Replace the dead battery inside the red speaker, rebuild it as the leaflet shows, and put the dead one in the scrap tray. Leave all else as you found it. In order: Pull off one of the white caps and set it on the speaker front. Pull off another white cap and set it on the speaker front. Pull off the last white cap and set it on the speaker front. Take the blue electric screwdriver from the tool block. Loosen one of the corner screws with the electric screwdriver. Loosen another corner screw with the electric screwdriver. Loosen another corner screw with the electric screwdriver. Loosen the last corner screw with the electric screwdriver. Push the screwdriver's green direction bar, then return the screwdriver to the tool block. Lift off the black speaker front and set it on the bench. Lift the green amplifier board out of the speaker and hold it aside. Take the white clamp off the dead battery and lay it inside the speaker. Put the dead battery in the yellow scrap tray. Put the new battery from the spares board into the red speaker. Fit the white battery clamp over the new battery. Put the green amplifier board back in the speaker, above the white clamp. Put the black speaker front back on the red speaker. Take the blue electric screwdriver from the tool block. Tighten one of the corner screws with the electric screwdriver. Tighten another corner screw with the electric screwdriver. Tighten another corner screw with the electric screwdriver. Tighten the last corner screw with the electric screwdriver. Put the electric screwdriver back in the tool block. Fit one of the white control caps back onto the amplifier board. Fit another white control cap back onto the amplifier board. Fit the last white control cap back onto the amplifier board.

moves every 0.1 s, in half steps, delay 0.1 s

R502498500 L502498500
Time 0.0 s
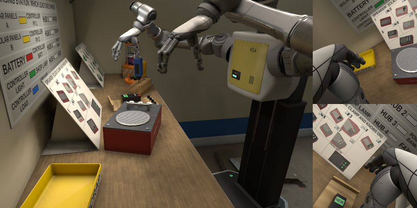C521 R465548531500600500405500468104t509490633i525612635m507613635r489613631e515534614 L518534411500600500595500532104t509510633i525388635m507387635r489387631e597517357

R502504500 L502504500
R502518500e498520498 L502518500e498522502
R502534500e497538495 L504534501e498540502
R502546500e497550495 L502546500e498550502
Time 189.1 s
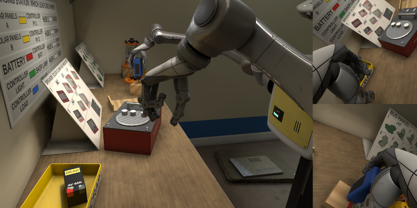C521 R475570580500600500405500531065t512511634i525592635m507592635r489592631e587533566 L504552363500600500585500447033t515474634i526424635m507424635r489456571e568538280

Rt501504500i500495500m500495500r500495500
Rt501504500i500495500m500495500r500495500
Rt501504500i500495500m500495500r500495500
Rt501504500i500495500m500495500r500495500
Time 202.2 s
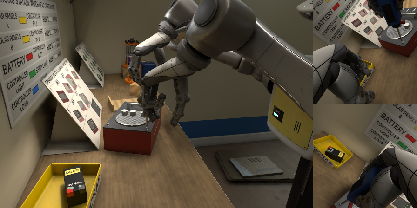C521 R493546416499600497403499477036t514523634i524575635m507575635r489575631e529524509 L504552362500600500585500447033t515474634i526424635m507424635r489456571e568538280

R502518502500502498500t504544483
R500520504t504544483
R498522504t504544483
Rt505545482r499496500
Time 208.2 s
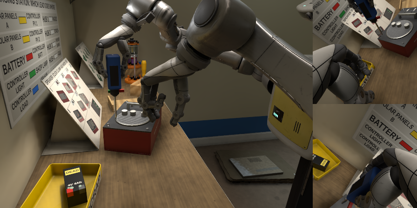C521 R461542422501600497403501476036t514523634i524575635m507575635r488574631e527524502 L504552362500600500585500447033t515474634i526424635m507424635r489456571e568538280

R476520506t505545482
R494510504500502502500t505545482
Rt505545482
R504496502t505545482
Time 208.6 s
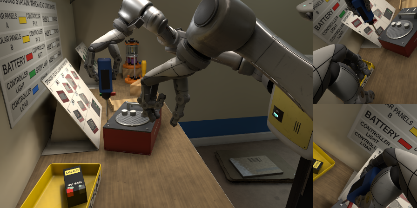C521 R459544422500600497402500478036t514523634i524575635m507575635r488574631e526526502 L504552362500600500585500447033t515474634i526424635m507424635r489456571e568538280

Rt505545482
Rt505545482
R500500504502500502500t505545482
R500502504t505545482
R502508502t505545482
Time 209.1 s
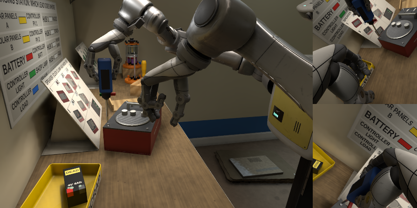C521 R458545422500600498402499478036t514523634i524575635m507575635r488574631e526526502 L503552362500600500585500447033t515474634i526424635m507424635r489456571e568538280

R504512502t505545482
R502516502t505545482
R502516502t505545482
R502518502t505545482
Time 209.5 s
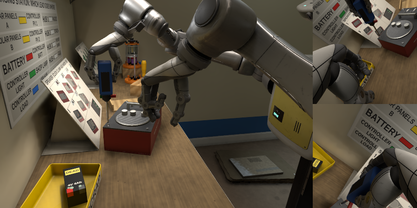C521 R459546422499600498402499478036t514523634i524575635m507575635r488574631e526527503 L504552362500600500585500447033t515474634i526424635m507424635r489456571e568538280

R500518502t505545482
Rt505545482
Rt505545482
R500518504t505545482
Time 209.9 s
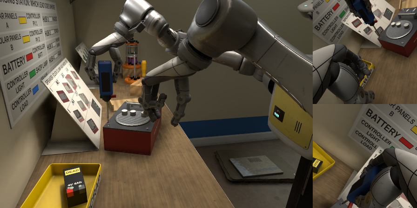C521 R459546422499600498402499478036t514523634i524575635m507575635r488574631e526527502 L504552362500600500585500447033t515474634i526424635m507424635r489456571e568538280

Rt505545482
Rt505545482
Rt505545482
Rt505545482
